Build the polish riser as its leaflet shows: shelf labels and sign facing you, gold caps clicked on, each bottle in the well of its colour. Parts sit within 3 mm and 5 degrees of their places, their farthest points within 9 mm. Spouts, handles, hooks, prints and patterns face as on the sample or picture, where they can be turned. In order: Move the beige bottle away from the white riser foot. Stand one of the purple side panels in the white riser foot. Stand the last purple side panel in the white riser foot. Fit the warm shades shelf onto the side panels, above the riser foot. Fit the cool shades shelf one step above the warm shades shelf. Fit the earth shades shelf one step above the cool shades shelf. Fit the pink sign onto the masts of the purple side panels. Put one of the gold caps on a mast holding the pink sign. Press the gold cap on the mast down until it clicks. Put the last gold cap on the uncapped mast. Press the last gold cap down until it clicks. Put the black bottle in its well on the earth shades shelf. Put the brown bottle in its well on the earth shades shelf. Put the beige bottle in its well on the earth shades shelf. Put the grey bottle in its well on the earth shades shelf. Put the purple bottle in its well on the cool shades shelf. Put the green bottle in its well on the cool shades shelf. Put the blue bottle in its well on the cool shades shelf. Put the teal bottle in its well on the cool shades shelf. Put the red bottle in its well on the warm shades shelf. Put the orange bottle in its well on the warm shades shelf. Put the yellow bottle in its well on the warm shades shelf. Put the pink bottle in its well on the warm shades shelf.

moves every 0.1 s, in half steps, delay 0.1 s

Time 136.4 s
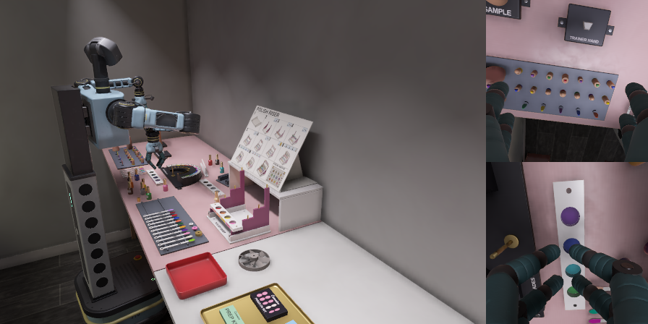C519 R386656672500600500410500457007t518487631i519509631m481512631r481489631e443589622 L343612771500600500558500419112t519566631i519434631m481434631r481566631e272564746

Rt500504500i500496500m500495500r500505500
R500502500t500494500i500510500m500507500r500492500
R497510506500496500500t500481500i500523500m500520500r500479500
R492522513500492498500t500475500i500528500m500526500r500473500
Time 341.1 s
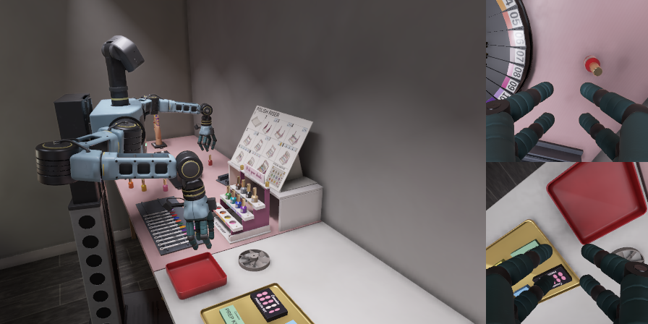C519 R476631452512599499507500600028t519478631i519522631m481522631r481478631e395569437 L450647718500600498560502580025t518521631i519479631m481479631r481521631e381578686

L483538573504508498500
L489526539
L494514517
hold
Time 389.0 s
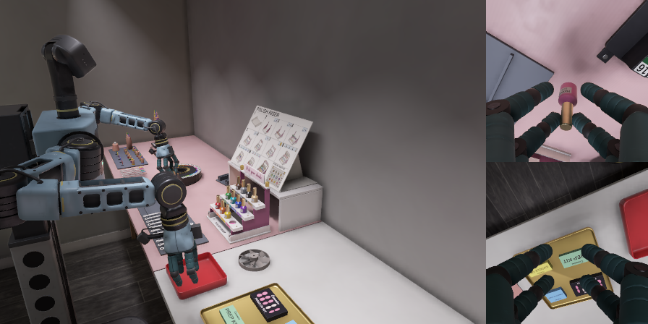C519 R470631416512599501490500600028t519478631i519522631m481522631r481478631e393569388 L416647625522597489544500590026t518521631i519479631m481487632r481512631e329577629

hold
L498498500
hold
L498498500
hold
L512492487500498500500
L532482466500494498500
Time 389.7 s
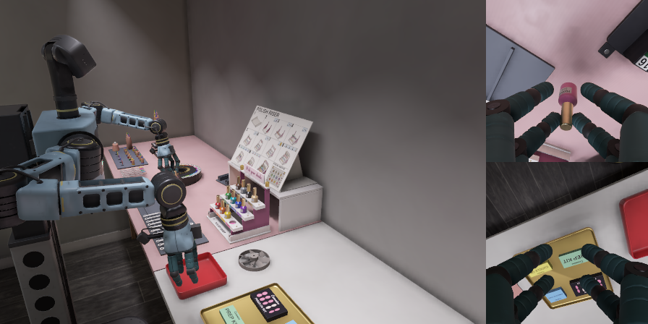C519 R470631416512599501490500600028t519478631i519522631m481522631r481478631e393569388 L417647624523597488544500590026t518521631i519479631m481487632r481512631e330577630

L564470437500490498500
L593460411500488498500
L612454391500486500500
L619452379498484500500
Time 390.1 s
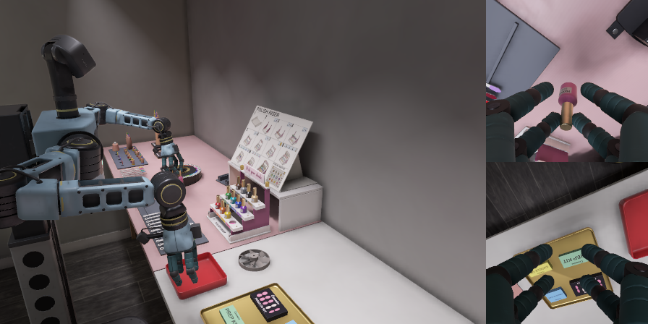C519 R470631417512599501490500600028t519478631i519522631m481522631r481478631e393569388 L426643616524597490540500592026t518521631i519479631m481487632r481512631e338578631

L620454371498482500500e653508488
L617456367498482498500e658502473
L611458362500482498500e658494459
L608458358500480498500
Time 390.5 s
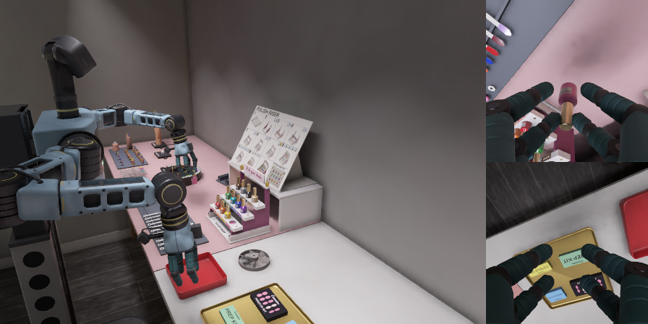C519 R470631416512599501490500600028t519478631i519522631m481522631r481478631e393568388 L446636596524597491531501595026t518521631i519479631m481487632r481512631e362581630

L602460355500478498500
L597460350500478498500
L591466346498476498500
L589470344498476498500
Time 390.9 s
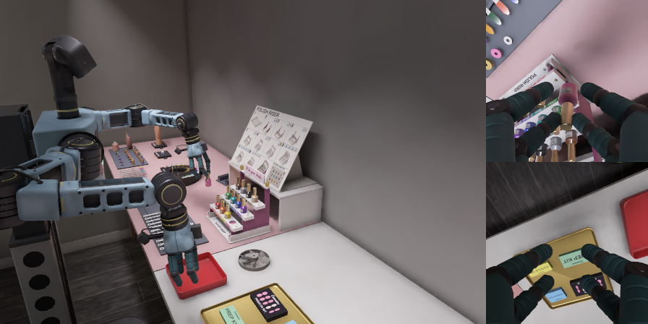C519 R470631416512599501490500600028t519478631i519522631m481522631r481478631e392569388 L463629573524597495520500598026t518521631i519479631m481487632r481512631e387579620

L585488343498474498500
L583510345498474498500
L576544358500478498500
L563580381500482498500
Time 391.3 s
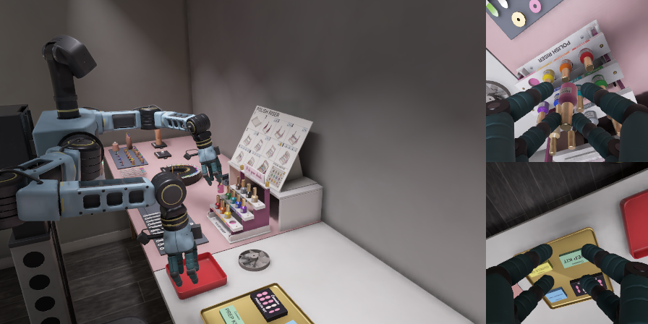C519 R470631416512599501490500600028t519478631i519522631m481522631r481478631e392569388 L478627548525597498506501600026t518521631i519479631m481487632r481512631e406578599

L547596413500488496500
L529592447498492496500
L515566474
L505540493
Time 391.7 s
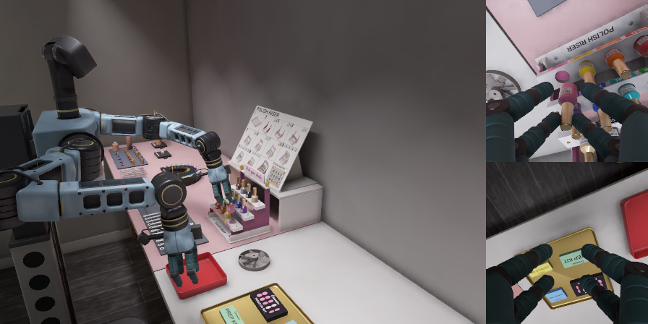C519 R471632416512599501490500600028t519478631i519522631m481522631r481478631e392569388 L487640531525597501498500600026t518521631i519479631m481487632r481512631e414583580

hold
hold
L498500502
hold
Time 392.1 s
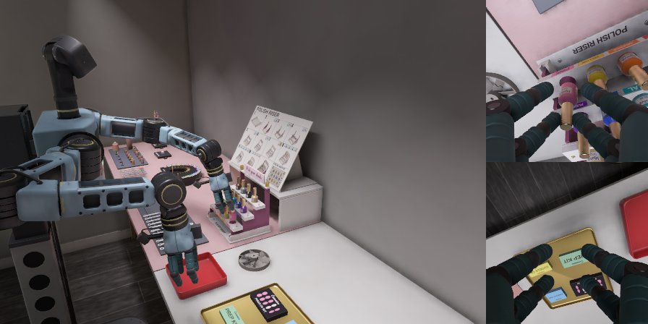C519 R470631416512599501490500600028t519478631i519522631m481522631r481478631e392569388 L488645530526597500497501600026t518521631i519479631m481487632r481512631e414585578

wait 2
L496498503
hold
L496498503
hold
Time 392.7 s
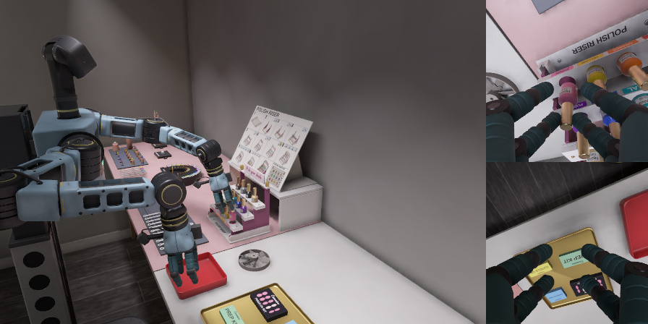C519 R470631416512599501490500600028t519478631i519522631m481522631r481478631e392569388 L488645530526597500497501600026t518521631i519479631m481487632r481512631e414585578

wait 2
L498506502494500499500
L498514504488502499500
L498520504
L498520502
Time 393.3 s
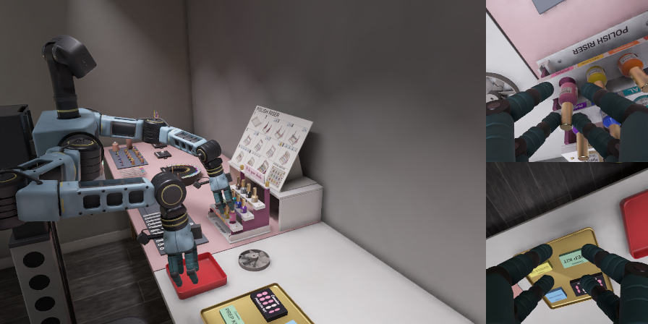C519 R470632416512599501490500600028t519478631i519522631m481522631r481478631e392569388 L488646530526597498497503600026t518521631i519479631m481487632r481512631e413586579

L498520500
L498520500498500500500
hold
hold
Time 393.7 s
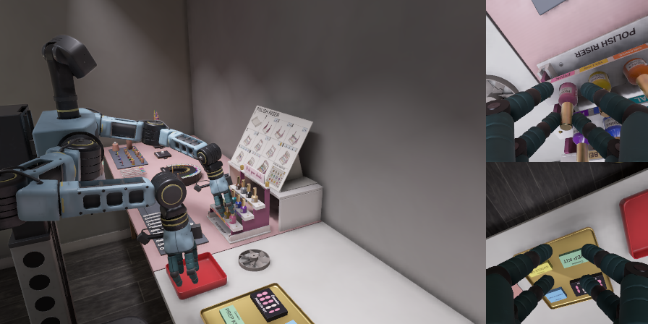C519 R470631416512599501490500600028t519478631i519522631m481522631r481478631e392569388 L488649530526596495498506600026t518521631i519479631m481487632r481512631e413588580

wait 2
Lm500501499r500499500
Lm500501500r500501500
Lt500502500i500498500m500498500r500502500
Lt500501500i500499500m500498500r500502500
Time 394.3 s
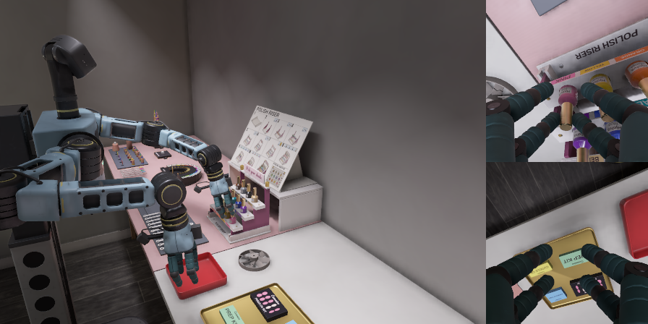C519 R470631416512599501490500600028t519478631i519522631m481522631r481478631e392569388 L488650530526596494498506600026t518521631i519479631m481486632r481513632e413589580

Lt500499500i500501500
Li500501500
Lt500499500m500493500r500506500
Lm500494499
L496486500m500496499
L496464500
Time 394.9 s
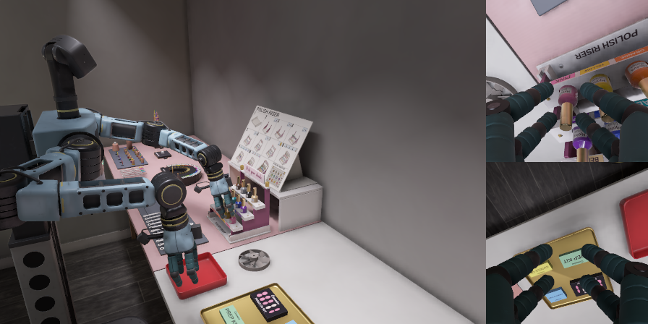C519 R470631416512599501490500600028t519478631i519522631m481522631r481478631e392569388 L488650530526596494498506600025t518521631i519479631m481480632r481518632e413589580

L492450501500508500500
L486450500500520498500
L474458499500542498500
L458466497500568496500
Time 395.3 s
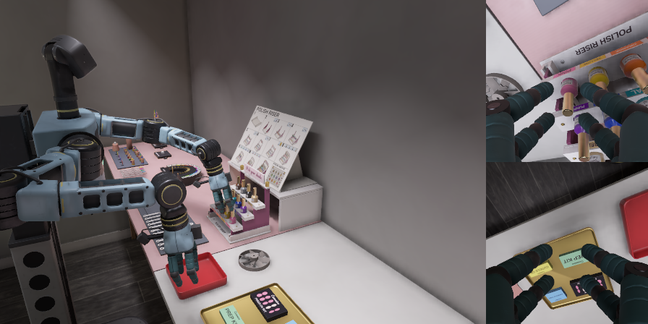C519 R470632416512599501490500600028t519478631i519522631m481522631r481478631e392569388 L487644530526596493502506600025t518521631i519479631m481479631r481520632e413586582

L444470497499590494500
L436472498499604492500
L442476499497592494500
L460486499498562496500
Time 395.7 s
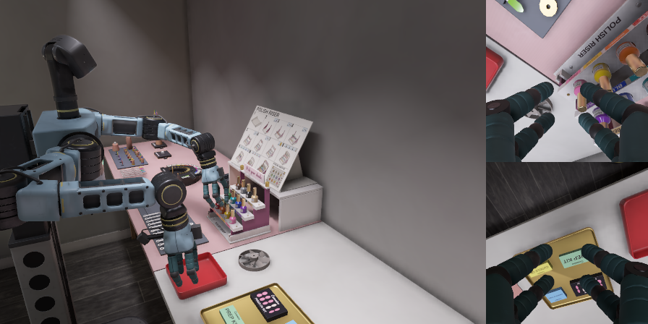C519 R470631416512599501490500600028t519478631i519522631m481522631r481478631e392569388 L480639529524595482543506590025t518521631i519479631m481479631r481521632e410585591

hold
hold
hold
hold
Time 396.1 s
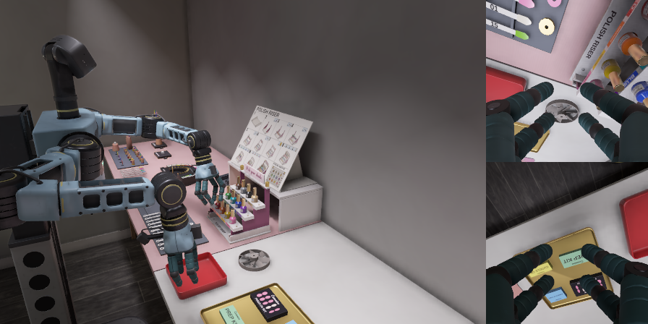C519 R470631416512599501490500600028t519478631i519522631m481522631r481478631e392569388 L475638529520595476566505575025t518521631i519479631m481479631r481521632e408586595

L477496507498536500500t500506500i500495500m500495500r500506500
L456494511496572498500t500518500i500483500m500483500r500518500
L439498519495602495500t500528500i500472500m500472500r500529500
L432506526493612495500t500535500i500464500m500464500r500536500
